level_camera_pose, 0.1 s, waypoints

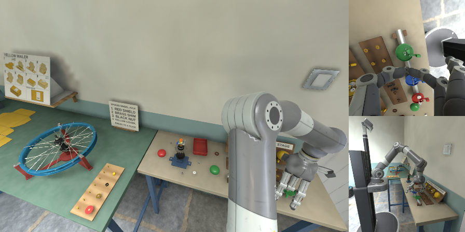R 514 643 317, -4 100 -6, -56 -7 -82, 6, tips 0 -16 158, 30 103 172, 0 14 161, -30 101 173. Base. Camera 735, 0 62 78, 100 0 0
R628661329496600494444493418006t500500500i500500500m500500500r500500500 B500500500

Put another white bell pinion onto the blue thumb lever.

R617662330496600493447492415000t500503499i500497501m500494497r500499500
